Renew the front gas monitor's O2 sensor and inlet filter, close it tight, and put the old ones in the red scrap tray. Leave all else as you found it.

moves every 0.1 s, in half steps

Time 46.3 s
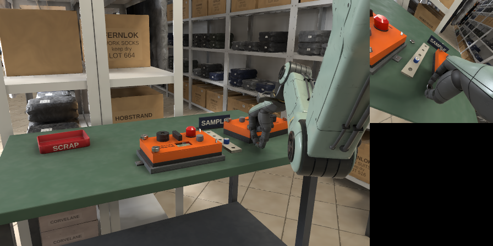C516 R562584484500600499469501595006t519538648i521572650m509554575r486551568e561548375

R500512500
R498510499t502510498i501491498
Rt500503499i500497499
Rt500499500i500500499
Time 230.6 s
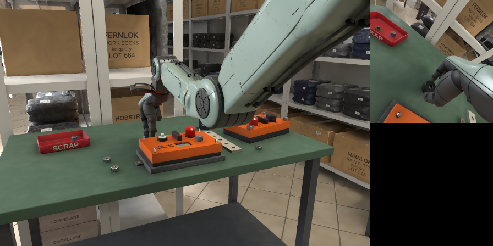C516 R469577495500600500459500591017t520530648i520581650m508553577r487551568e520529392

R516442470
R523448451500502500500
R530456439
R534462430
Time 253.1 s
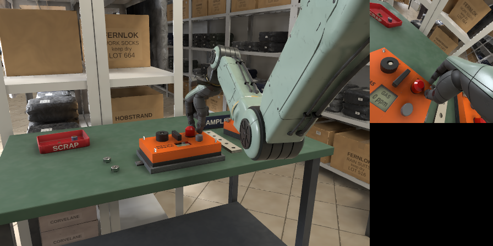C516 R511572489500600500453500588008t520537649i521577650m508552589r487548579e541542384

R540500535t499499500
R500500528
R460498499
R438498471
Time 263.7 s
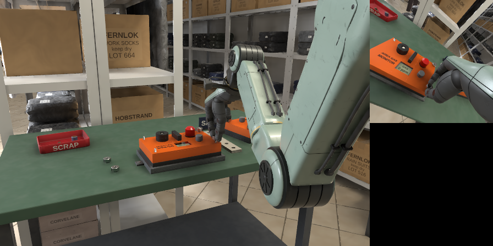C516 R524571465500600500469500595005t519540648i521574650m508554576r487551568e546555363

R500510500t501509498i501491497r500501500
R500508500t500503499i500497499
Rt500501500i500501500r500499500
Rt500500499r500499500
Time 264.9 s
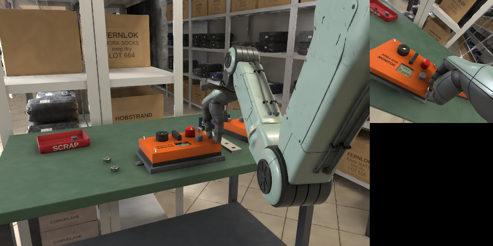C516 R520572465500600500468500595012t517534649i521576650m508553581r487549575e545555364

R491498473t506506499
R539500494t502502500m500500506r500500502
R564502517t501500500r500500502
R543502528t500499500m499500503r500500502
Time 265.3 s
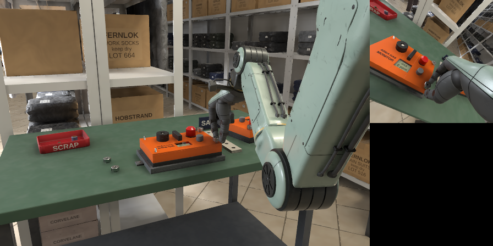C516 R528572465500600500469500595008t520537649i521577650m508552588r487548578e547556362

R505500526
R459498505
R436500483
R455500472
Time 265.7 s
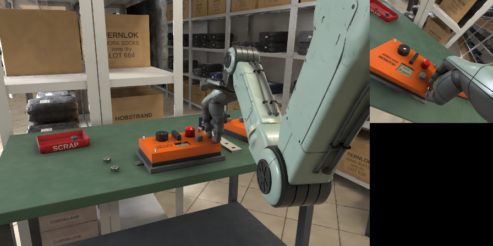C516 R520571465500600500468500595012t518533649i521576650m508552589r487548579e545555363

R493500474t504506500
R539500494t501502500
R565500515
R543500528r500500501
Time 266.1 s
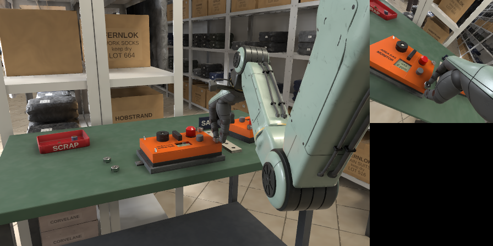C516 R528571465500600500469500595008t520537649i521577650m507552589r487548579e547556362

R502502527
R458500507
R436500483
R456500470
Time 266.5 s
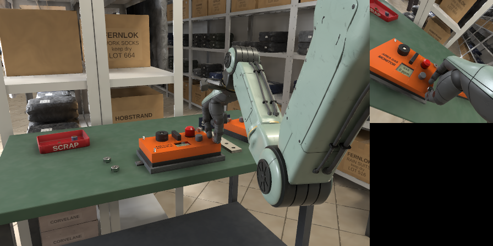C516 R520572465500600500468500595012t518533649i521576650m507552589r487548580e545555364

R492500471t505506499
R539500494t501502500
R564500517
R543500528
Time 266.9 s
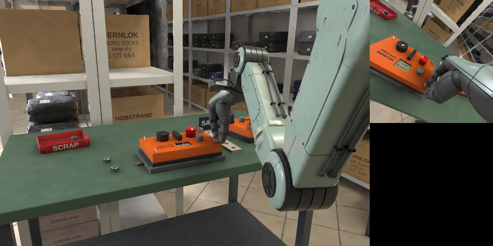C516 R528572465500600500469500595008t520537649i521577650m507552589r487548580e547556362

R505502526
R458498507
R435498485
R455500472
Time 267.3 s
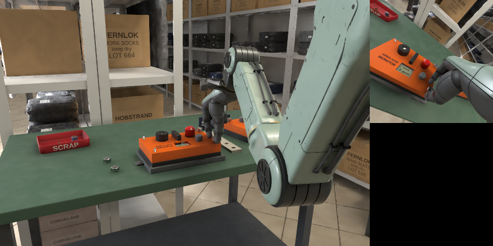C516 R520572465500600500468500595012t518533650i521576650m507552589r487548580e545555364

R492500471t505506499
R539500494t501502499
R564500517
R543500528
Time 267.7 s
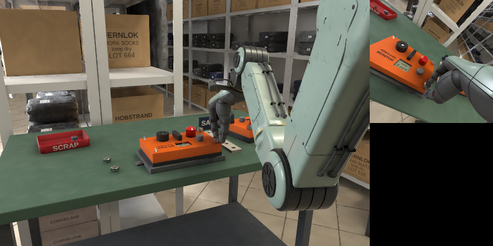C516 R528572465500600500469500595008t520537648i521577650m507552589r487548580e547556362

R505502526
R458500507
R436500483
R456500470t504501500
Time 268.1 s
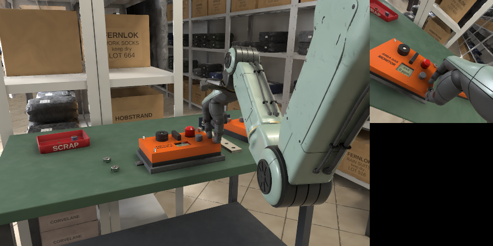C516 R520572465500600500468500595011t517534649i521576650m507552589r487548580e545555363

R491500473t505506500
R537500493t501502500
R564500517
R545500528
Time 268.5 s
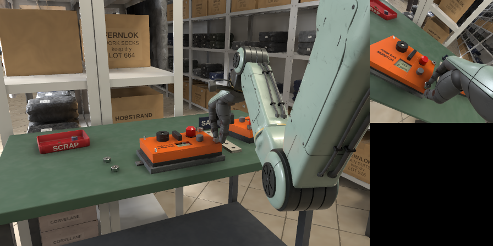C516 R528572465500600500469500595008t520537649i521577650m507552589r487548580e547556362

R505502526t500499500
R458498507
R436498483
R456500470
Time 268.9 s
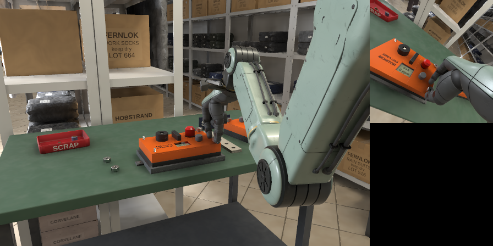C516 R520572465500600500468500595012t518533649i521576650m507552589r487548580e545555363

R493500474t505506499
R539500494t501502500
R564502517
R543502528t499500500
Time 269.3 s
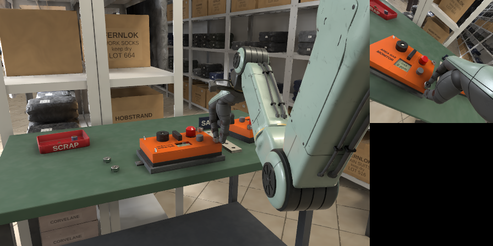C516 R528572465500600500469500595009t520537649i521577650m507552589r487548580e547556362

R503500525
R458498507
R436500483
R456500470t504502500
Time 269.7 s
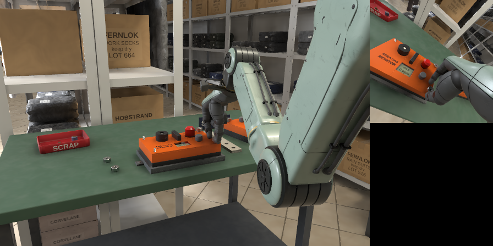C516 R520572465500600500468500595012t517533649i521576650m507552589r487548580e545555363

R491498473t506506500
R539500494t502502500
R564502517
R543502528t499499500
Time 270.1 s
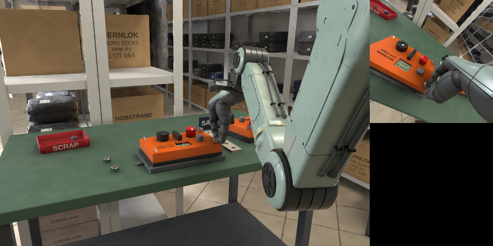C516 R528572465500600500469500595008t520537649i521577650m507552589r487548580e547556362

R505500526
R458498507
R436500483
R456500470t504502500
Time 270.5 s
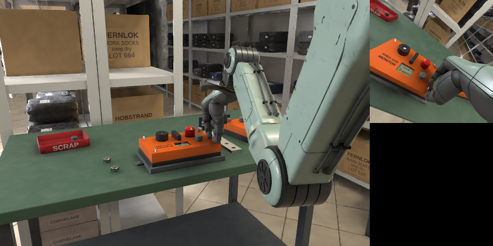C516 R520572465500600500468500595012t517533649i521576650m507552589r487548580e545555363

R493500474t505506499
R539500494
R565500515t500501500
R543500528
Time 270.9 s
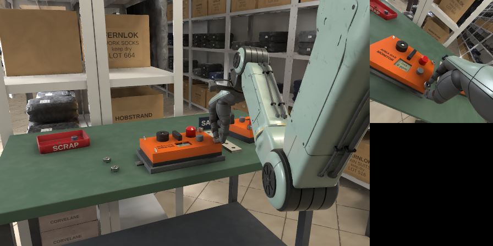C516 R528572465500600500469500595008t520537649i521577650m507552589r487548580e547556362

R502502527
R458500507
R436500483
R454500469
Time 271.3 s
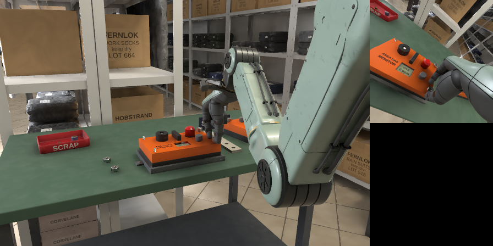C516 R520572465500600500468500595012t517533649i521576650m507552589r487548580e545555363

R491498473t506506499
R539500494t502502499
R564502517
R545502528t499499500
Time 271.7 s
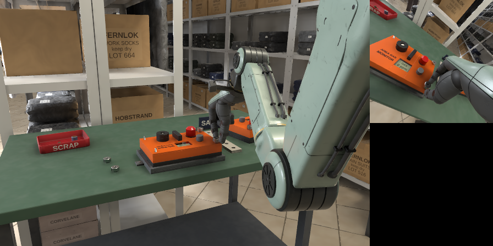C516 R528572465500600500469500595008t520537648i521577650m507552589r487548580e547556362

R511500528
R493498517
hold
hold
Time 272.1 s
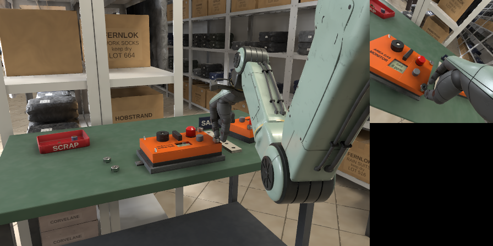C516 R527572468500600500469500595009t519536649i521576650m507552589r487548580e547554365

hold
R465500491
R435500479
R454500469
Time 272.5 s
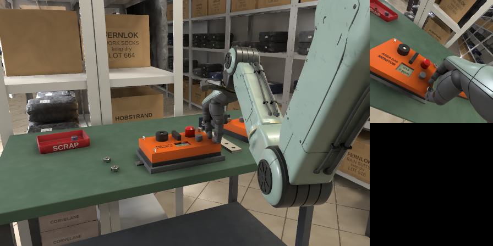C516 R520572465500600500468500595012t517533649i521576650m507552589r487548580e545555363

R491500473t506506500
R539500494t502502500
R565500515t500501500
R545500528
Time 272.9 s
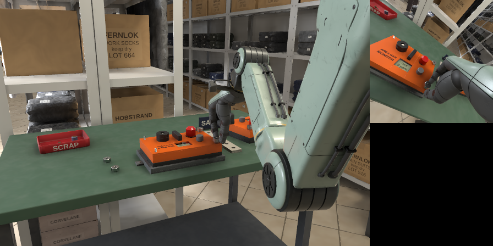C516 R528572465500600500469500595009t520537649i521577650m507552589r487548580e547556362

R504502527
R458500507
R434498483
R454498469
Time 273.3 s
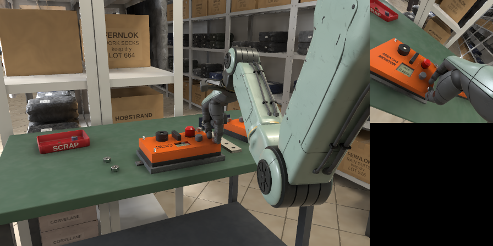C516 R520572465500600500468500595012t517534649i521576650m507552589r487548580e545555363

R493500474t506505499
R539502494
R564502517t501500500
R545500528t499500500
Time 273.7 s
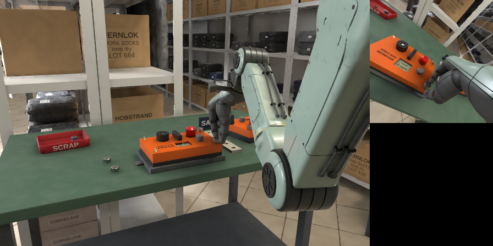C516 R528572465500600500469500595009t520537649i521577650m507552589r487548580e547556362

R505500526
R458498507
R434500483
R454500469t504502500
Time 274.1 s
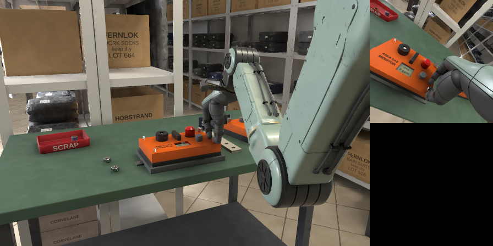C516 R520572465500600500468500595012t517533649i521576650m507552589r487548580e545555363

R493498474t506506500
R539500494t502502500
R564502517
R543502528t499499500
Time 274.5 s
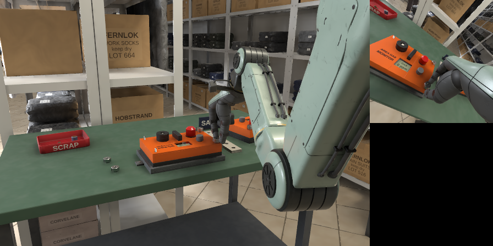C516 R528572465500600500469500595008t520537649i521577650m507552589r487548580e547556362

R505500526
R458498507
R434500483
R454500469t504502500
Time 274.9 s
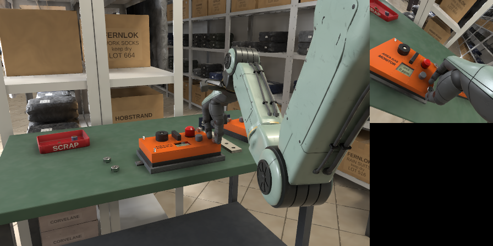C516 R520572465500600500468500595012t517533649i521576650m507552589r487548580e545555363

R491500473t507506499
R539500494t502502500
R565500515
R545500528t499500500
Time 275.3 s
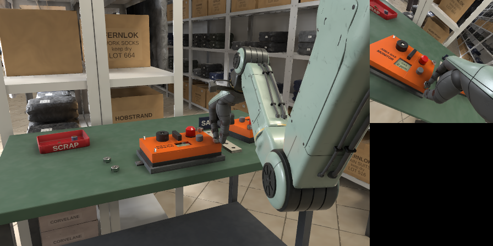C516 R528572465500600500469500595009t520537649i521577650m507552589r487548580e547556362

R504502527
R458500507
R433500484
R449500482
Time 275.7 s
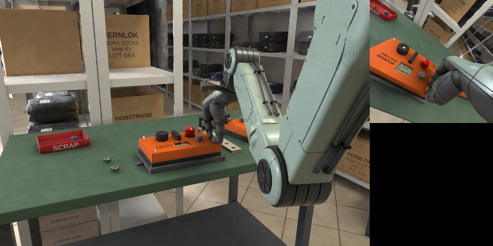C516 R520572465500600500468500595013t515532649i521576650m507552589r487548580e545555364

R475498492t511506500
hold
Rt501501500
Rt499500500
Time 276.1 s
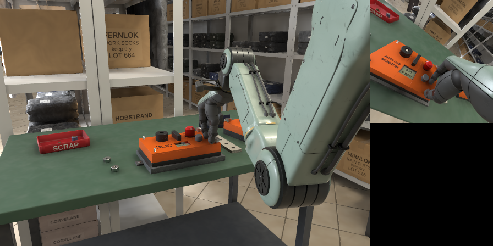C516 R519572465500600500468500595008t521537649i521576650m507552589r487548580e544555363

hold
R498488499t499496500i499503500
R498466499t499494500i499505500
R477460493
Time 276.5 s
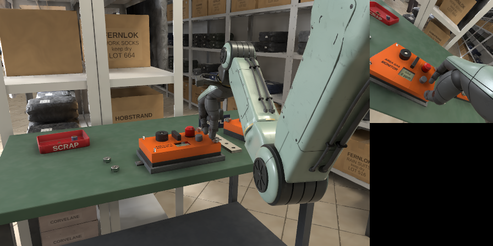C516 R518567465500600500469500595014t519533649i521580650m507552589r487548580e543554364

R441476481500498500500
R412492472500496500500
R403500468500496500500
R403504468500494500500
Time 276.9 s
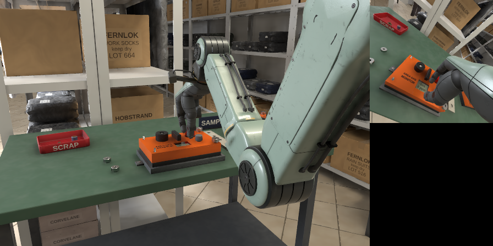C516 R499566459500600500466500594016t519531649i520581650m507552589r487548580e537554363

R405506469
R405506469499496502500
R403506468499494502500
R402512470500494500500
